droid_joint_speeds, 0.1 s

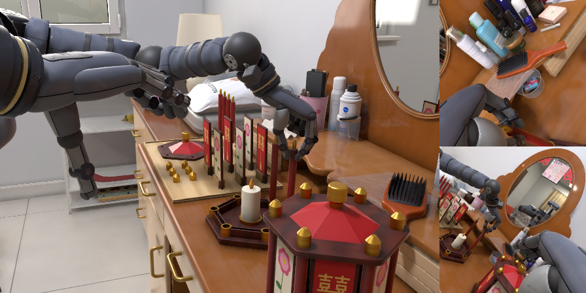R joints 78 109 -70 124 146 -42 -53, 401 -330 322, 34 37 -86, 58 64 50, 96, tips 15 -12 123, 21 106 124, 4 106 125, -13 107 122, -28 104 102. L joints 75 17 -70 78 44 -77 48, 672 34 177, 2 1 -100, -99 14 -1, 7, tips 15 -35 124, 24 -55 125, 6 -57 125, -10 -43 56, -22 -42 51. Torso joints 650. Base. Camera 464 -749 462, 7 94 -32, 100 -7 1

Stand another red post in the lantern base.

[0.00, 0.00, 0.01, 0.00, -0.01, 0.00, 0.01, 0.00, 0.000, 0.000, 0.000, 0.000, 0.000, 0.000, 0.000, 0.000, 0.000, 0.000, 0.000, 0.000, 0.000, 0.000, 0.000, -0.06, 0.03, -0.01, 0.02, -0.04, 0.05, 0.01, 1.00, 0.000, 0.000, 0.000, 0.000, 0.000, 0.000, 0.000, 0.000, 0.000, 0.000, 0.000, 0.000, 0.000, 0.000, 0.000, 0.000, 0.000, 0.000, 0.00]
